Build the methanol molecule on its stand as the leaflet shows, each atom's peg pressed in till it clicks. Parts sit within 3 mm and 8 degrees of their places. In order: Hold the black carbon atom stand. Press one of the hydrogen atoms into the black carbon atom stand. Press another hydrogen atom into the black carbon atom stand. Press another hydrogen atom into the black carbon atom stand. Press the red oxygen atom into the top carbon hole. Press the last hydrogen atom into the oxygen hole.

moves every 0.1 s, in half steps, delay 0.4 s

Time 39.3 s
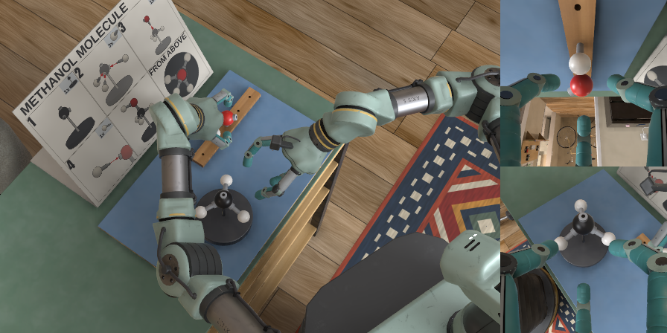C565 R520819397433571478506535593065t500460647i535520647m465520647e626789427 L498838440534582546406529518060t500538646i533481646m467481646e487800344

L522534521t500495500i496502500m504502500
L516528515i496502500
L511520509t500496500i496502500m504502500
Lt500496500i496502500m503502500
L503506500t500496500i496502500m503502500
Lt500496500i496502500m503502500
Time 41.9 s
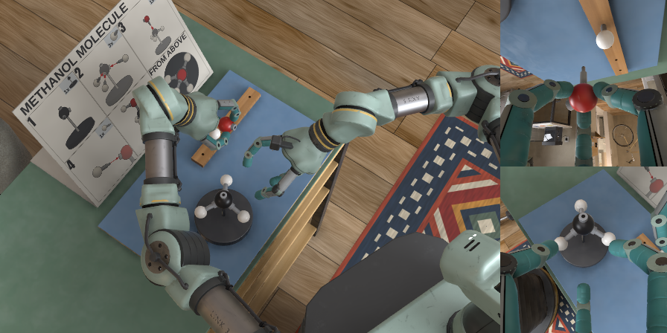C565 R520819397433571478506535593065t500460647i535520647m465520647e626789427 L501824428552582523427529562027t500521646i518489646m480489646e481787345

L504450387498598496500
L506474401498586496500
L505504424497564497500
L502522453497538497500
R501502498 L502522476
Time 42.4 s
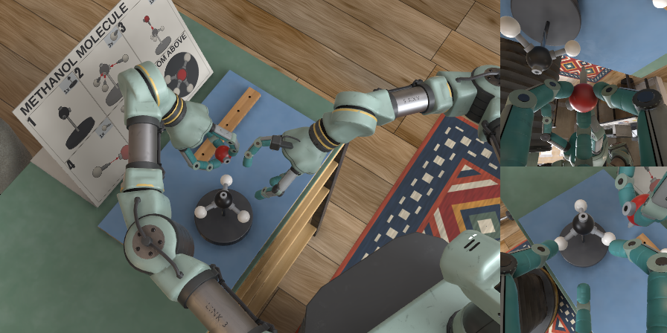C565 R520819397433571478506535593065t500460647i535520647m465520647e626789427 L500812406556582485481530594027t500521646i518489646m480489646e476771345

L502512488
L502506494
hold
hold
hold
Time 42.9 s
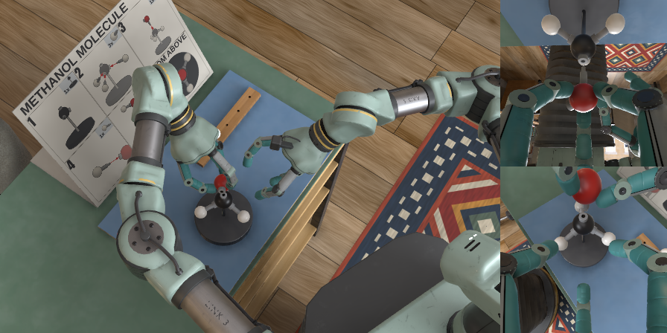C565 R520819397433571478506535593065t500460647i535520647m465520647e626789427 L500810392547580463521530593027t500521646i518489646m480489646e474765343

hold
L503502497
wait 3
L501504498498502499500
L503508500
L503510500500502497500
L503510500
L503510497
L503510497500502500500i486511493
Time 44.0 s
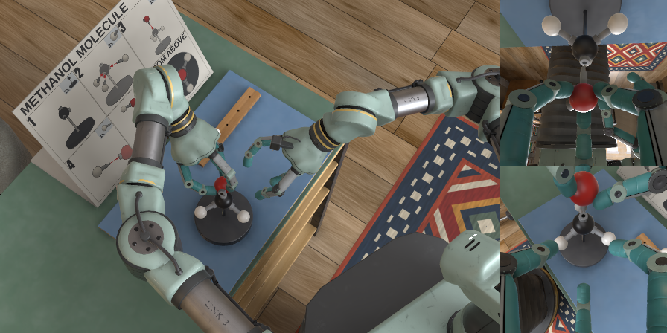C565 R520819397433571478506535593065t500460647i535520647m465520647e626789427 L500811391546580462522531593027t500521646i518489646m480489646e474765343

L503510497
L501510498
hold
L500506497t500490496i487509494m512506495
hold
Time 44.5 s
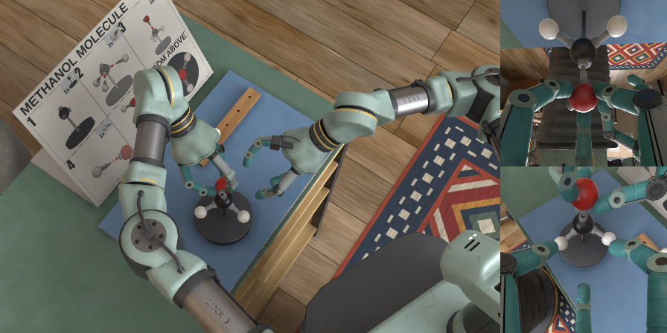C565 R520819397433571478506535593065t500460647i535520647m465520647e626789427 L501813392547579462523531592027t500521646i519489646m480489646e475766343

Lt500492497i490508495m509505496
hold
hold
L503504497500498500500t500488495i485510492m514508493
L503508497t500487494i484510491m515508492
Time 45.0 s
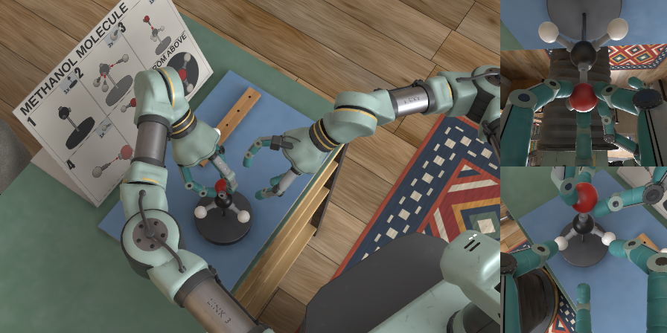C565 R520819397433571478506535593065t500460647i535520647m465520647e626789427 L500814392547579461524531592027t500521646i519490646m481489646e475766344

L503514497e503514500
L501516498e506516502
L501516498
L501518498t500486494i483512491m518510491
L500520497t500484493i481514489m521512489
L500520497t500483492i479516487m523513487
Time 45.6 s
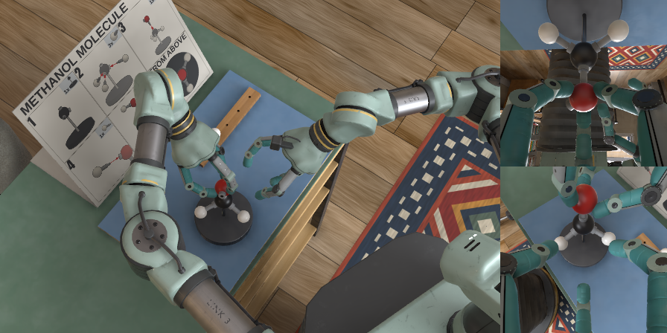C565 R520819397433571478506535593065t500460647i535520647m465520647e626789427 L501815392547579461523531592027t500521646i519490646m481489645e475767344

hold
hold
L501510496
L501502496
L500498497
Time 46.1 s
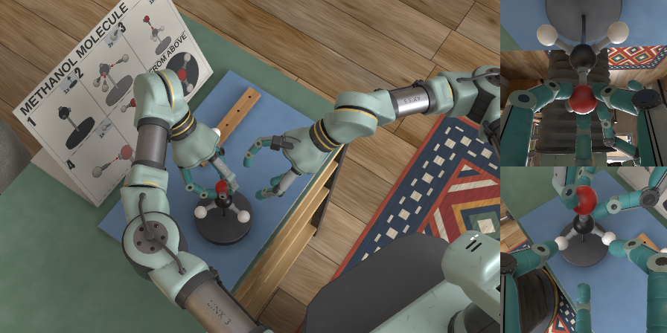C565 R520819397433571478506535593065t500460647i535520647m465520647e626789427 L501816392548579461523531592026t500519645i517489646m479488645e476769344

L500494497502498501500
hold
hold
hold
L501498498
hold
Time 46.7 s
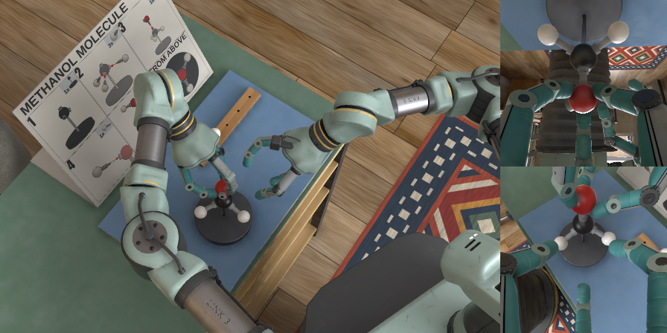C565 R520819397433571478506535593065t500460647i535520647m465520647e626789427 L501815392547579461523531592026t500520646i518489646m480489645e475768344

hold
Rt500503500i496498499m503498500 L500496500t500491496i488508494m511506495
R500500497t500508498i489494497m510494498 L497492500t500499500i499500500m501500500
R498496499503494503500t500504499i495497499m504498499 L491480505t500501500i501499500m499499500
R496492499507486504500t500498500i502501500m499501500 L483470514500498500500t500502500i502499500m498499500
R493486499515474507500t500496501 L472468531502480501500t500503499i503498499m497498499
R488480498520462511500 L466476547503458500500t500509500i507496500m492496500
